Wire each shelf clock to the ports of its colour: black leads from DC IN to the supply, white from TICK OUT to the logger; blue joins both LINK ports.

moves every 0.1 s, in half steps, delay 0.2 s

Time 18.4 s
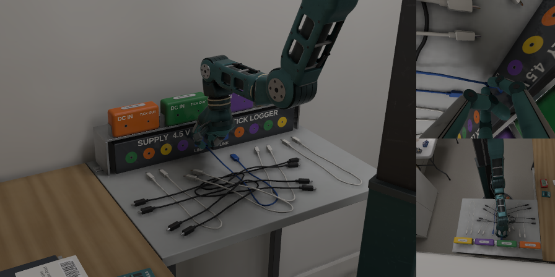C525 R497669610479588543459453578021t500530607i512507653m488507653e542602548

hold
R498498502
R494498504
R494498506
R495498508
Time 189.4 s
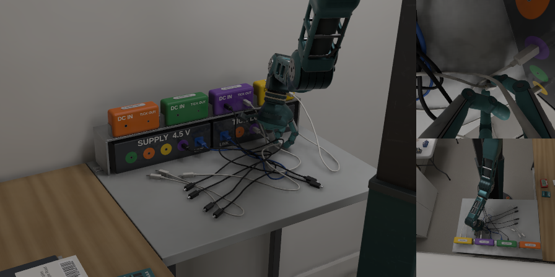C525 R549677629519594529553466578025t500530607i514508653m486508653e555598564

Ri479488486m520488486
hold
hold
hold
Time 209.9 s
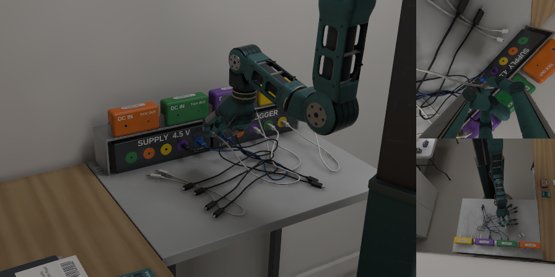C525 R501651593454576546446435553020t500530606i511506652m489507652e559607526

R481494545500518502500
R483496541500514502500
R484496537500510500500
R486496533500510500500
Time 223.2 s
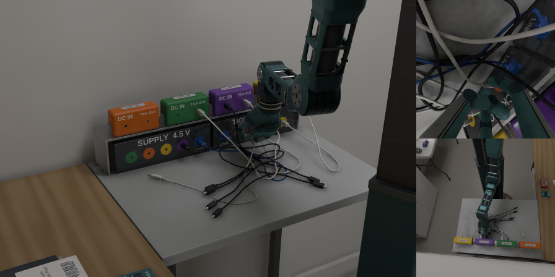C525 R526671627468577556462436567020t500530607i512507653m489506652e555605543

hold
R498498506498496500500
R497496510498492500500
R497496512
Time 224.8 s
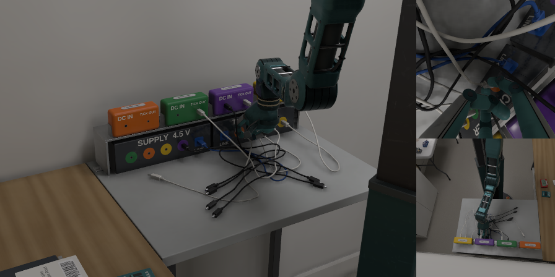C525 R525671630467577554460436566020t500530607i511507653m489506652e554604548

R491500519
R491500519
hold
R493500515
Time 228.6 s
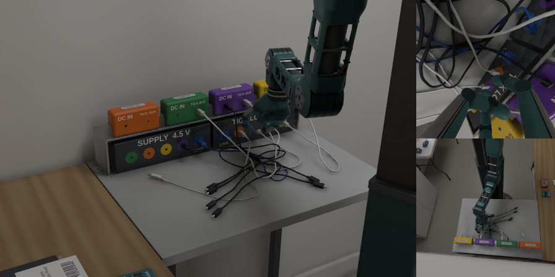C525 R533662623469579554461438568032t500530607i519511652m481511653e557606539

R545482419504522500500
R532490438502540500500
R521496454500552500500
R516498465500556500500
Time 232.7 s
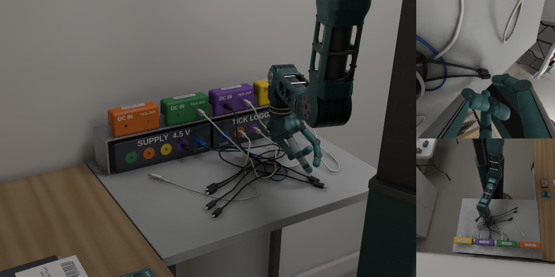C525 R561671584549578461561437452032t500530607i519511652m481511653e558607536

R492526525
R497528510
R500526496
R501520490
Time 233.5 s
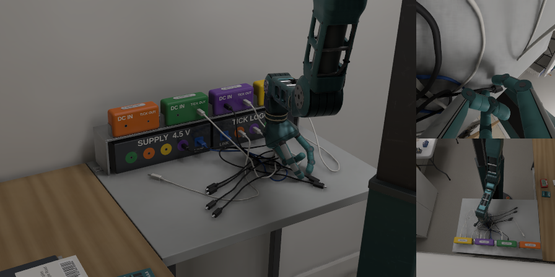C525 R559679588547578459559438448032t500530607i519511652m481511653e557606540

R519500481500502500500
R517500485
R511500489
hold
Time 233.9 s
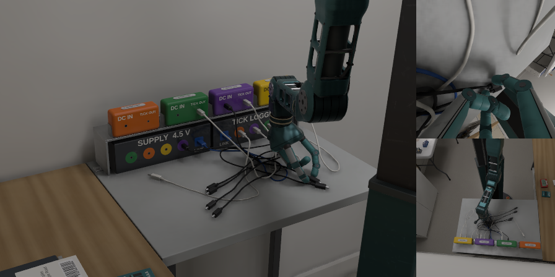C525 R562679585546579459559438447032t500530607i519511652m481511652e558607536

R500500500
hold
hold
hold
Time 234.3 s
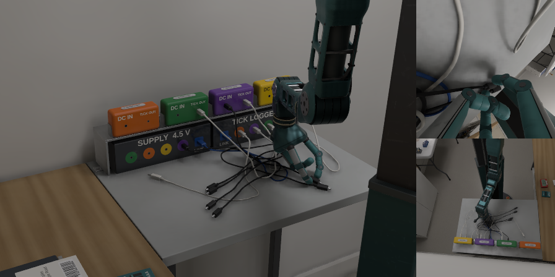C525 R563679583546579459558438447032t500530607i519511652m481511652e558607534

Ri485491496m515491496
Ri484491495m516491495
Ri484491495m516491494
Ri483490492m518490491
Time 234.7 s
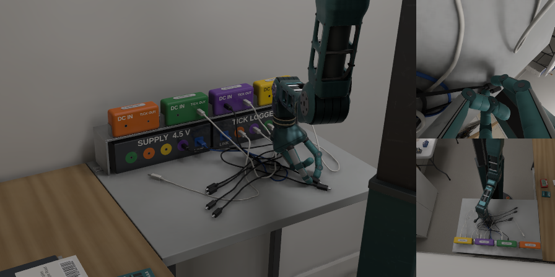C525 R563679583546579459558438447022t500530607i512507651m488507652e558607535

Ri482490491m518489490
Ri483490490
Rm518490489
hold
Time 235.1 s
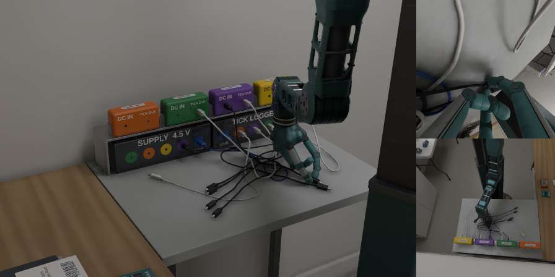C525 R563679583546579459558438447021t500530607i511507653m488507652e558607535

hold
hold
R504488500
R506472498500496500500
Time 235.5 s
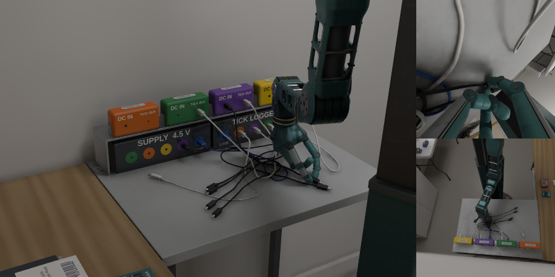C525 R563679583546579459558438447021t500530607i511507653m488507652e558607535

R506462500500486500500
R504460502498472500500
R504462506498458498500
R505468510498446498500
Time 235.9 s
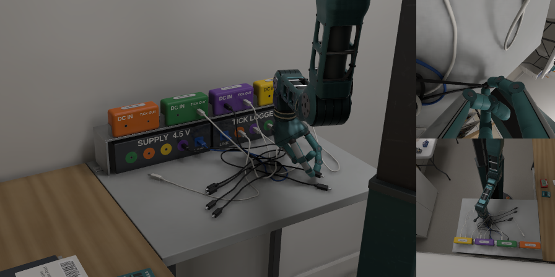C525 R564673583549579462562438451021t500530607i511507653m488507652e559607533

R505472510500442496500
R503472510500442496500
R505472510498442496500
R505472512498442498500
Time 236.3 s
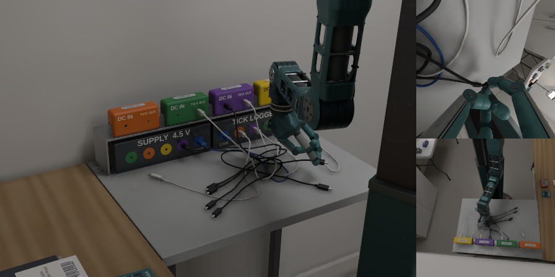C525 R566667586561578483574437478021t500530607i511507653m489507652e559607528

R505474512500442498500
R503478516500442498500
R503480520500440498500
R502482524500442498500
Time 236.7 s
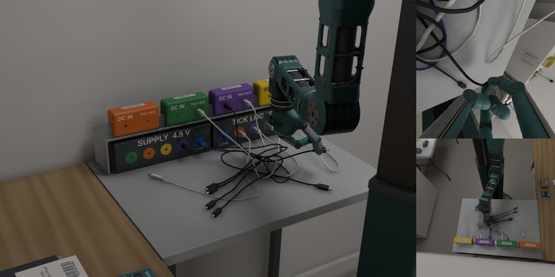C525 R567660590563576513575435515021t500530607i511507653m489507652e561607521

R502486524500442498500
R502486526502442498500
R502484526502442498500
R502484526502442498500
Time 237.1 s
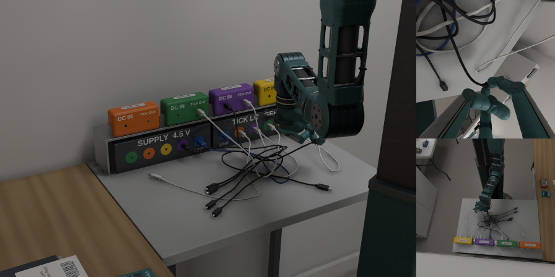C525 R567657595553576538562435544021t500530607i511507653m489507652e562607517

R502484526502440498500
R502486526502440498500
R500486530500442498500
R498484534500442498500
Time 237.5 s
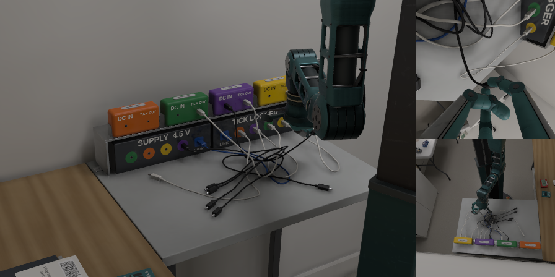C525 R567654601533575558538433564021t500530607i511507653m489507652e561607514

R493484539502440498500
R487484543502440498500
R481484547500442500500
R477484550500442500500
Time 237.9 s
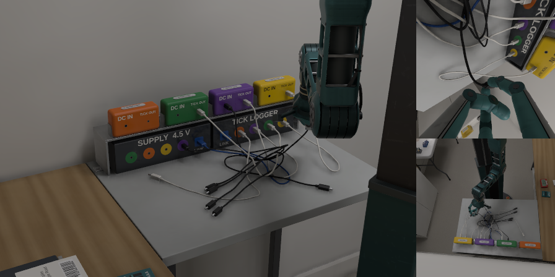C525 R564651609507574567507433574021t500530607i511507653m489507652e560607519

R477484552500440500500
R478484554500442498500
R474488556498450498500
R470490560498460498500
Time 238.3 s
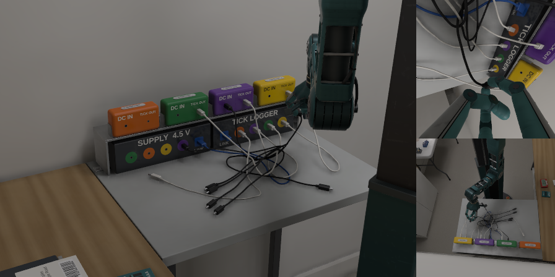C525 R560648619483574565481433571021t500530607i511507653m489507652e560607528

R470494556498476500500
R473498550498490500500
R475502544498496498500
R477502540
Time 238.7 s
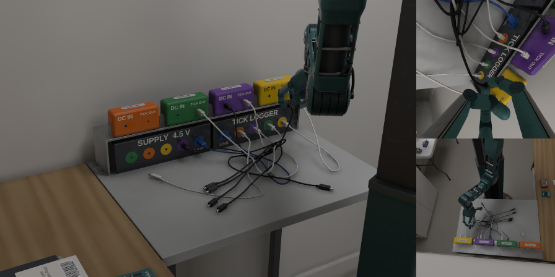C525 R553646631468575558463434566021t500530607i511507653m489507652e561605545

R476502538498500498500
R480502533
R487500521
R497500508
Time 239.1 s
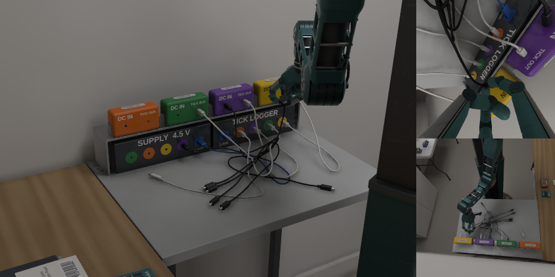C525 R549647639469576556462435566021t500530607i511507653m489507652e560603552

hold
hold
hold
hold
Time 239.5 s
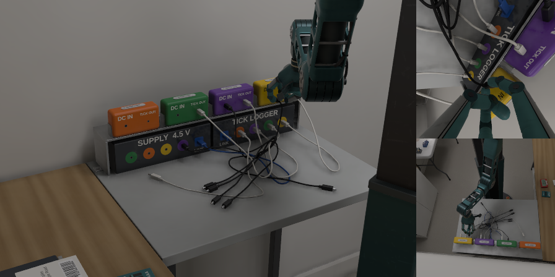C525 R548647640469576556462435566021t500530607i511507653m489507652e560602555

hold
R500500502496496498500
R500500504494494498500
R498500506496496498500
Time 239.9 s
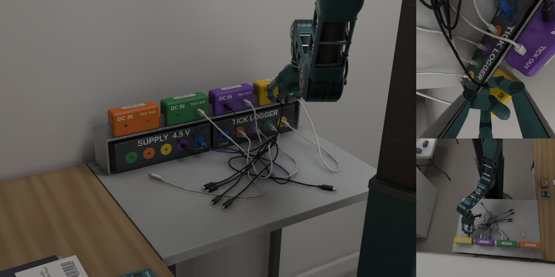C525 R548647640468577555461436566021t500530607i511507653m489507652e560602555

R498500506
hold
hold
hold
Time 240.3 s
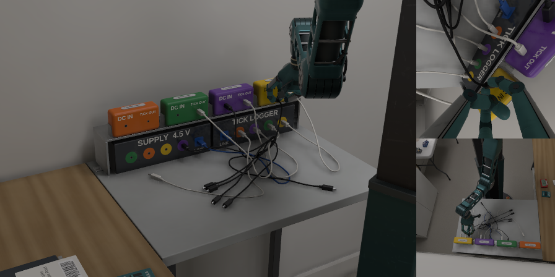C525 R547647641468578553459438567021t500530607i511507653m489507652e560601557

R496500502
R494500506
R495498508
R497498508
R495498510
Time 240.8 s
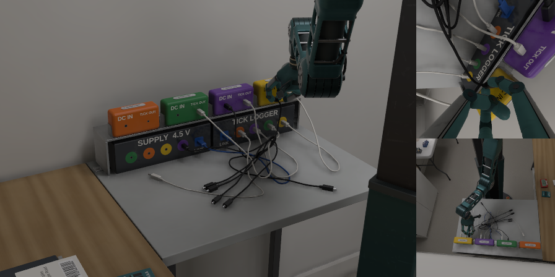C525 R547647642468578553459438567021t500530607i511507653m489507652e559601558

R493500515
R491500519
R489500521
hold
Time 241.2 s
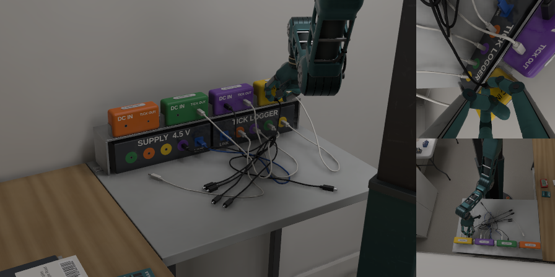C525 R546647643468579553459438567020t500530607i511507652m489506652e559600560

hold
R491500517
hold
hold
R495498510
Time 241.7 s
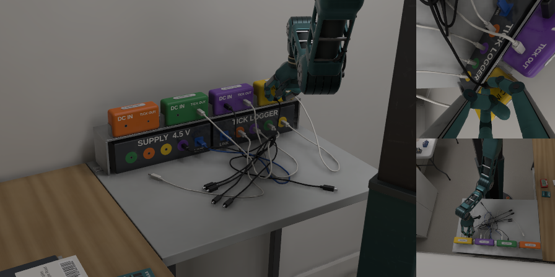C525 R546647644468579553459438568020t500530607i511507652m489506652e559600560

R498498504
R498500504
R498502504
hold
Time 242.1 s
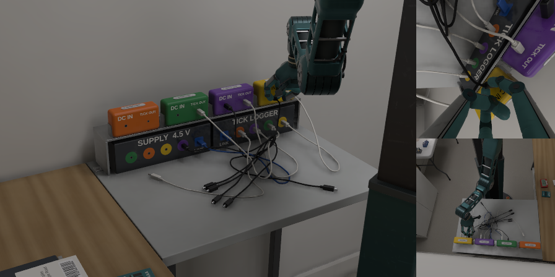C525 R546647643468578553459438567020t500530607i512507652m489506652e559600559

hold
Rt500500498i502501499m500500498
Rt500500499i507504500m490506499
Ri510506499
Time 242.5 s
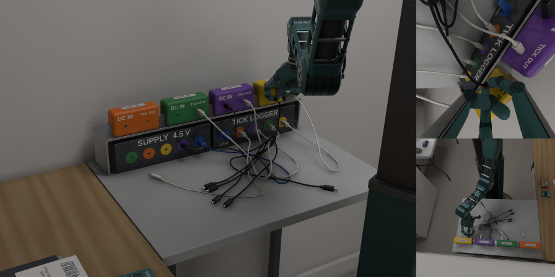C525 R546647643468578553459438567020t500530607i512507652m489506652e559600559

Ri509505500m490506499
Rt500500501i502501500m498501501
Ri496498501m503498502
Rm505497502
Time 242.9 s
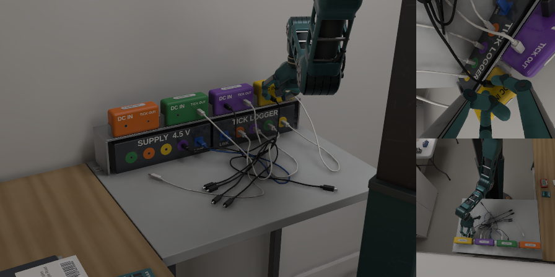C525 R546647644468578553459438567035t500530606i521512652m480512650e559600560

hold
Ri498499500
hold
hold
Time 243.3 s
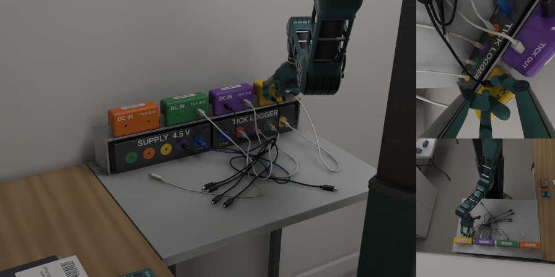C525 R546647644468578553459438567028t500530606i517510653m484509652e559600560

R501502490
R505506482
R507508480502500500500
R507506482
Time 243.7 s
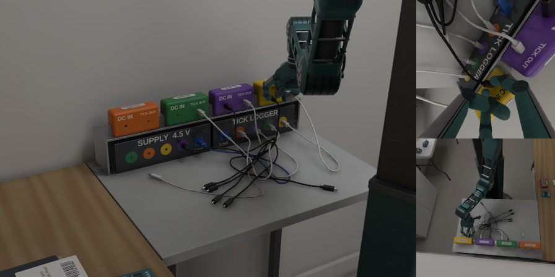C525 R546647643468578553459438567027t500530607i516509653m484509652e559601558

R505504488
hold
hold
hold
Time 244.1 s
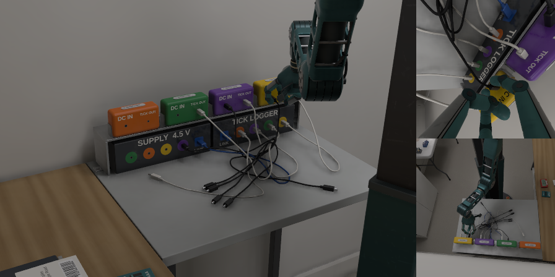C525 R547648640468578554459437566028t500530606i516509653m484509652e560602555

Ri491495500m509495500
Ri479488487m520488487
Ri479488487m521488487
Ri481489487m518490487
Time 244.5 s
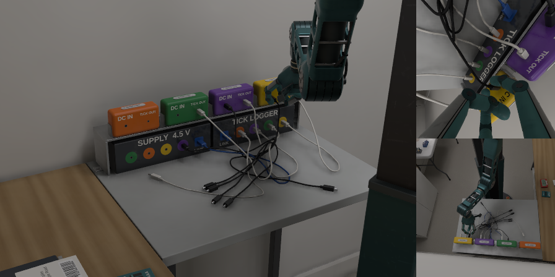C525 R547648640468578554459437566023t500530607i513507653m487507653e560602555

Ri480489485m520489485
hold
hold
Rt500500499
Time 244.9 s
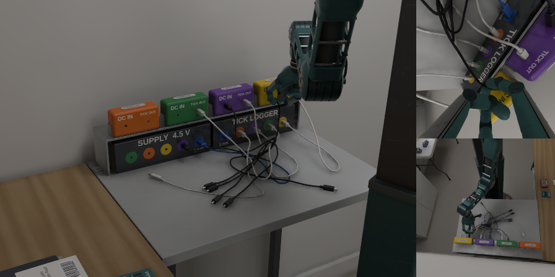C525 R547648640468578554459437566016t500530607i509505650m492505650e559602555

hold
hold
R502496502
R502494506
R501496508
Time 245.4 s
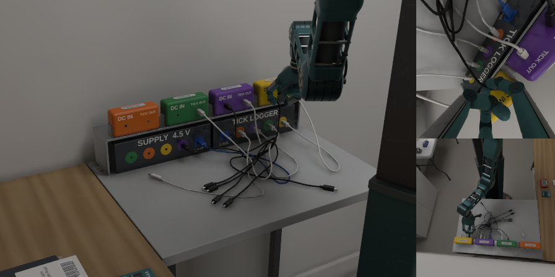C525 R547648640468578554459437566016t500530606i509505650m492505650e559602555

R497496510
R493498515
R491496519t500500501
R490496523
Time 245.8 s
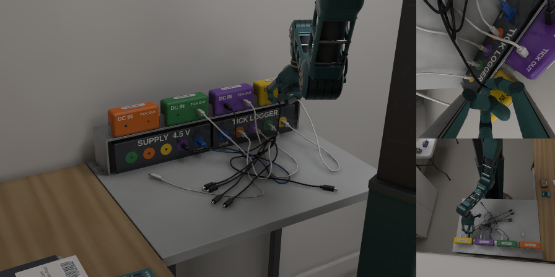C525 R548648641468578554459438567016t500530606i509505650m492505649e560602556

R486494525t500500499
R486494527
R486494527t500499500
Rt500500501
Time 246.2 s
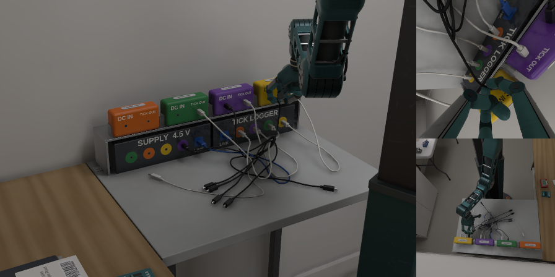C525 R547648642468579553459438567016t500530606i509505650m492505649e559601558

hold
hold
R493494513
R496496506
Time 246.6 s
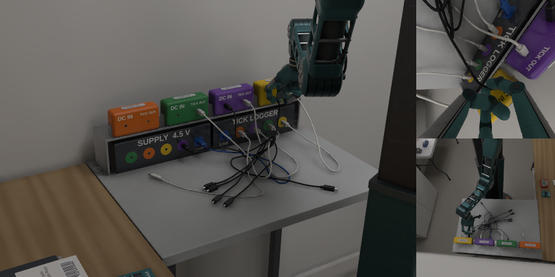C525 R547648642469579553459439568016t500530606i509505650m492505649e559601559

R500496500
R504498494
R502498494
Rt500500499
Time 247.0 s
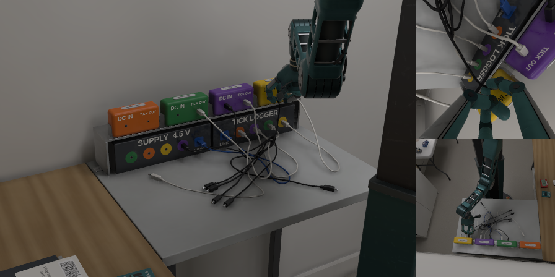C525 R547648641468578554459437567016t500530606i509505650m492505649e559601557

hold
Rt500499500
Rt500500501i497498496m502499496
Ri510506499m490506499
hold
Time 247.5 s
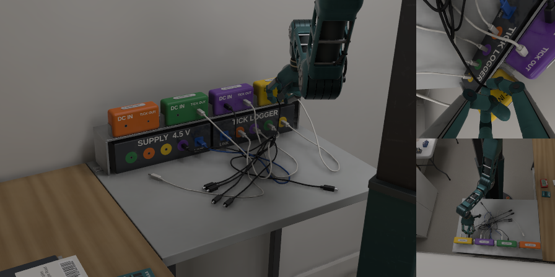C525 R547648641468578554459437566016t500529606i509505650m492504649e559602556

R502498498i510506498m490506498
Ri509505501m491505502
Ri503502503m496502504
Rt500500499i500500504m500500505
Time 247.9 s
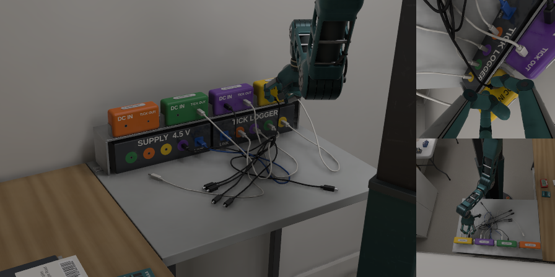C525 R548648641468578554459437566030t500530607i518511648m483510647e560602556

hold
hold
Rt500500501i498499501
hold
